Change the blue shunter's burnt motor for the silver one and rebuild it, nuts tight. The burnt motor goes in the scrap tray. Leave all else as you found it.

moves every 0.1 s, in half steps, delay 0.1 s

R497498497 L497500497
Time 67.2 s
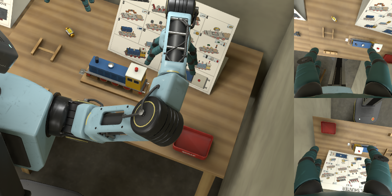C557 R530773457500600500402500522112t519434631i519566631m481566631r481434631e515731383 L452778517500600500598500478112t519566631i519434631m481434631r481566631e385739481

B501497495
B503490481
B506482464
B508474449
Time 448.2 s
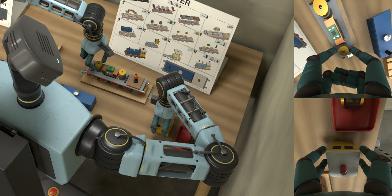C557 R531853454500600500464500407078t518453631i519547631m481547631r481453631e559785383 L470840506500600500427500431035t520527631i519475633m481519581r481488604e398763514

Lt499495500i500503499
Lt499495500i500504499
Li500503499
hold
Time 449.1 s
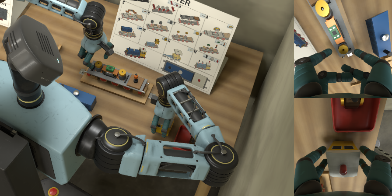C557 R531853454500600500464500407078t518453631i519547631m481547631r481453631e559785383 L470837505500600500430500429057t518537623i519464623m481490614r481520620e397761514

L480472475501422498500m500471508
L476484469501398498500m500485502e487478495
L476492467500384500500e489478496
L476498467500378500500e489480496
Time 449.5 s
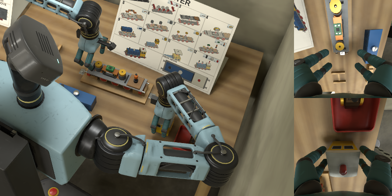C557 R531853454500600500464500407078t518453631i519547631m481547631r481453631e559785383 L468833502500600501465501406062t519539622i519461622m481464622r481538622e394759513

L476500469500376500500e491484496
L476504469500374500500e491484496
L476504469498374499500e491486496
L474506468498374499500e491482494
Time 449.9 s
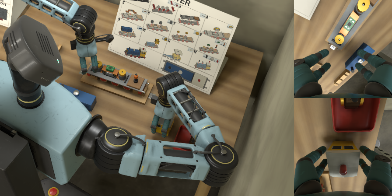C557 R531853454500600500464500407078t518453631i519547631m481547631r481453631e559785383 L463834496500600501541501409062t519539622i519461622m481461622r481539622e392755512

L476506469500374500500
L476508469500374500500
L478508468500374500500
L476508467500374500500
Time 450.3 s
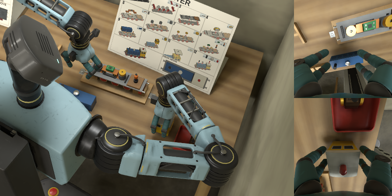C557 R531853454500600500464500407078t518453631i519547631m481547631r481453631e559785383 L460835491500600500591500458062t519539622i519461622m481461622r481539622e391752512

L476508469500374500500
L478510470500374500500e500482494
L476510469498374499500e501482492
L478512470498376499500e503482493
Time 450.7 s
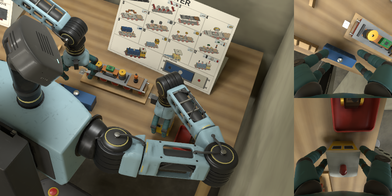C557 R531853454500600500464500407078t518453631i519547631m481547631r481453631e559785383 L457836486500600500596500527062t519539622i519461622m481461622r481539622e391750511

L478512470500378500500e505484493
L479512470500384500500e507486494
L480512473500400500500e507488494
L482512476498418499500e506492496
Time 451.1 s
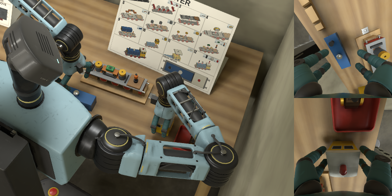C557 R531853454500600500464500407078t518453631i519547631m481547631r481453631e559785383 L453838482500600501560499580062t519539622i519461622m481461622r481539622e392747509

L482514480498442499500
L485514483500460500500
L490510487499478502500
hold
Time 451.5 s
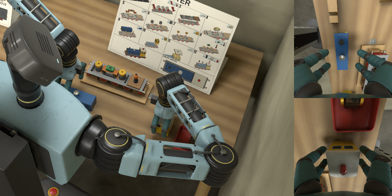C557 R531853454500600500464500407078t518453631i519547631m481547631r481453631e559785383 L451841479500600500536500593062t519539622i519461622m481461622r481539622e393747509

hold
hold
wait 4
L496512499501500498500
L496528500
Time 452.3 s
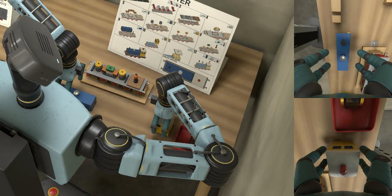C557 R531853454500600500464500407078t518453631i519547631m481547631r481453631e559785383 L451841478500600500535500594062t519539622i519461622m481461622r481539622e393747509

L496550500
L496566500500502500500
L496570499
L497568497
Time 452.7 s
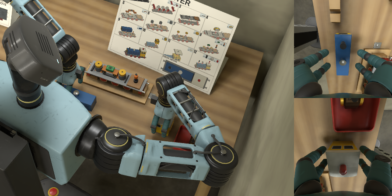C557 R531852454500600500464500407078t518453631i519547631m481547631r481453631e559785383 L451848479500600500535500594062t519539622i519461622m481461622r481539622e396750510

L497556497
L498542499
L496526499e503524508
L498512499e500516504
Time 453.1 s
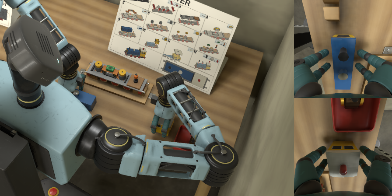C557 R531853454500600500464500407078t518453631i519547631m481547631r481453631e559785383 L451858478500600500536500593062t519539622i519461622m481461622r481539622e401756512

hold
hold
hold
Lt500487488i500513488m500513488r500487488
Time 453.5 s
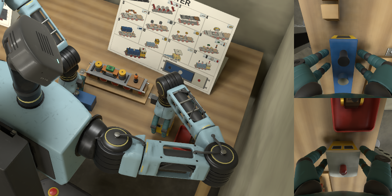C557 R531853454500600500464500407078t518453631i519547631m481547631r481453631e559785383 L451859478500600500536500593062t519539622i519461622m481461622r481539622e401757512

hold
Lt500489490i500511489
Lt500499500i500499500m500499500r500501500
Lt500494498i500511497m500511497r500489497
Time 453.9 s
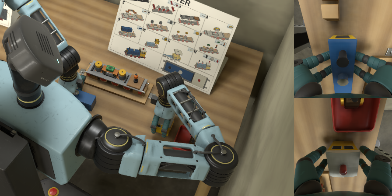C557 R531853454500600500464500407078t518453631i519547631m481547631r481453631e559785383 L451859478500600500536500593039t519527611i519472612m481472612r481528612e401757512

Lt500486493i500522489m500522489r500478489
Lt500480487i500530480m500529480r500471480
Lt500482489i500528481m500527481r500473481
Lm500527481
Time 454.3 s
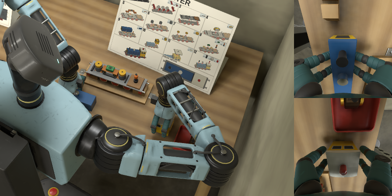C557 R531853454500600500464500407078t518453631i519547631m481547631r481453631e559785383 L451859478500600500536500593035t519525610i519474613m481474613r481525612e401757512

Lr500474482
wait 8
L498492499
L498478499
L500460500
L502440501
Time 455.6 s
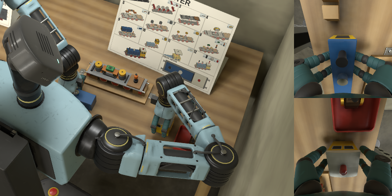C557 R531853454500600500464500407078t518453631i519547631m481547631r481453631e559785383 L451856479500600500536500593035t519525610i519474613m481474613r481525612e399756512

L515424510
L537410525
L563408542
L584416554
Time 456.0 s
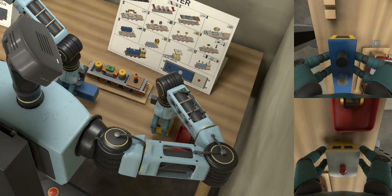C557 R531852454500600500464500407078t518453631i519547631m481547631r481453631e559785383 L456843482500600500536500593035t519525610i519474613m481474613r481525612e396750511

L596432561
L603446566t500483491
L598462562
L584476554e557510490
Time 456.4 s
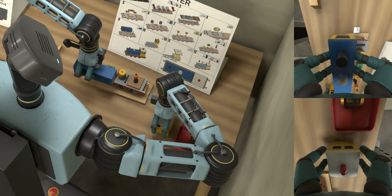C557 R531853454500600500464500407078t518453631i519547631m481547631r481453631e559785383 L472834493499600500536501593035t519525610i519474613m481474613r481525612e403750509

L563490542
L544500530
L527504519
L513504510
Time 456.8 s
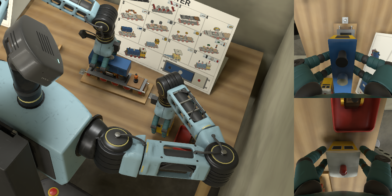C557 R531853454500600500464500407078t518453631i519547631m481547631r481453631e559785383 L481832498499600499536501593035t519525610i519474613m481474613r481525612e409752508

hold
hold
hold
L498498499501498498500
hold
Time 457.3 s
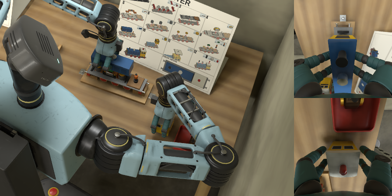C557 R531853454500600500464500407078t518453631i519547631m481547631r481453631e559785383 L482833499500600500535500593035t519525610i519474613m481474613r481525612e410752508

hold
hold
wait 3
L489504502500502500500
L481512503500504500500
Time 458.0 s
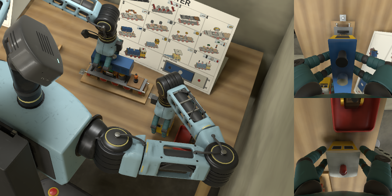C557 R531853454500600500464500407078t518453631i519547631m481547631r481453631e559785383 L482833499501600500535500594035t519525610i519474613m481474613r481525612e410752508

L481526505t500484492i500528480m500527480
L486538503
L493542502
L496540500
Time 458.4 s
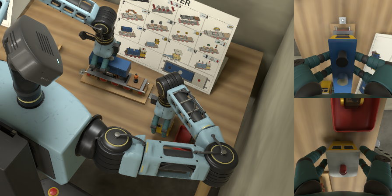C557 R531853454500600500464500407078t518453631i519547631m481547631r481453631e559785383 L480838500500600500536500593035t519525611i519474613m481474613r481525612e409755509

L496534499
L496526499
L496516499
hold
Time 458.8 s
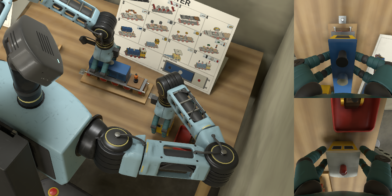C557 R531853454500600500464500407078t518453631i519547631m481547631r481453631e559785383 L480843500500600500536500593035t519525611i519474613m481474613r481525612e410757510

L498504499
L498504499
L498506499
L498506499
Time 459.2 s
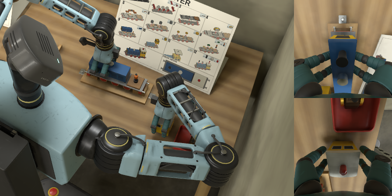C557 R531853454500600500464500407078t518453631i519547631m481547631r481453631e559785383 L480844500500600500536500593035t519525611i519474613m481474613r481525612e410757510

L498506499
L496506499
L496508499
L496508499
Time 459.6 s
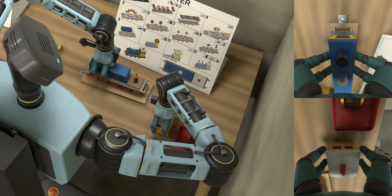C557 R531853454500600500464500407078t518453631i519547631m481547631r481453631e559785383 L480846500500600500536500593035t519525611i519474613m481474613r481525612e411758510

hold
hold
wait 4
Rt500508493i500490490m500488488r500511489 Lt500491497i500516492m500516492r500485492
Rt500513486i500487486m500485485r500514485 Lt500499500i500499500m500500501r500499500
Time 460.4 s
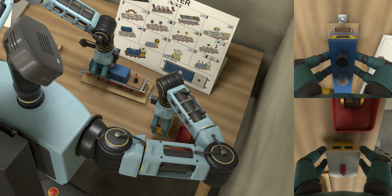C557 R531853454500600500464500407074t518455630i519545630m481544629r481455630e559785383 L480846500500600500536500593035t519525611i519474613m481474613r481526612e411758510

Rt500517483i500483483m500484483r500516483 Lt500501501i500496503m500497503r500502502
Rt501510491i500491493m500494494r500507494 Lt500503503i500493506m500494506r500505505
Rt500504503i500491501m500491501r500509501 Lt500511510i500488514m500488513r500512513
Rt499512503i500476497m500476496r500524497 Lt500524520i500484516m500483516r500519518
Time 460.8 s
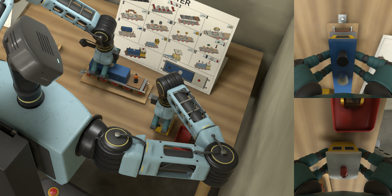C557 R531853454500600500464500407052t519467618i519535619m481534618r481466618e559785383 L480846500500600500536500593047t519530616i519466619m481468619r481531618e411758510

Rt499523495i500462485m500463484r500537485 Lt500517516i500488512m500487512r500513513
Rt499525491i500463483m500464482r500537482 Lt500508508i500491506m500490506r500510507
Rr500537481 Lt500501501
hold
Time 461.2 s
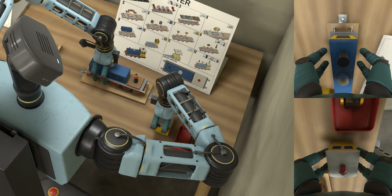C557 R531852454500600500464500407049t515467621i519532621m481532620r481467621e559785383 L480846500500600500536500593078t519547631i519453631m481453631r481547631e411758510

Rt504524491m500464481 Li500499500r500501500
hold
hold
hold
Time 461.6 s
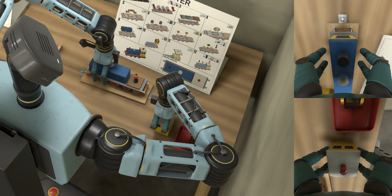C557 R531852454500600500464500407049t523468620i519533621m481532620r481467621e559785383 L480846500500600500536500593080t519548631i519452631m481452631r481548631e411758510

Rt496522493
hold
L498492499
Rt498523492 L498480499
L498464499
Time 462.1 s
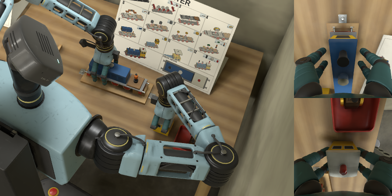C557 R531852454500600500464500407049t520467621i519533621m481532620r481467621e559785383 L480846500500600500536500593080t519548631i519452631m481452631r481548631e411758510

L498452499
L496442500
L491434501
L472428506
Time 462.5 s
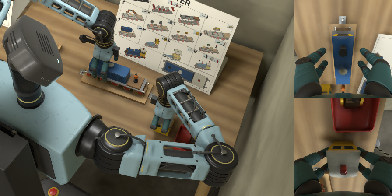C557 R531852454500600500464500407049t519467621i519533621m481532620r481467621e559785383 L480838500501600500536500593080t519548631i519452631m481452631r481548631e408754510

L443424514
R498492499 L412428521e405462501
R496480499 L388438527
R496462500 L375452528499502502500
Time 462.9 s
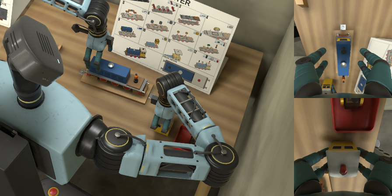C557 R531852454500600500464500407049t519467621i519532621m481532620r481467621e559785383 L471826502501600501536499593080t519548631i519452631m481452631r481548631e394748510

R495444502 L371464529
R488426515 L380474526
R476410534 L399484521
R461406556 L422490517
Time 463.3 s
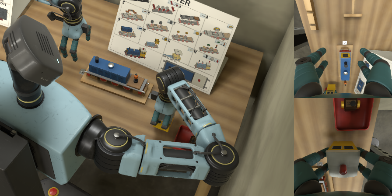C557 R530843455500600501464501407049t519467621i519532621m481532620r481467621e560783385 L451820507501600500537499593080t519548631i519452631m481452631r481548631e373749508

R449410575 L444496512
R440422588 L462498509
R432434596500498500500e476482628
R428448601e468478625
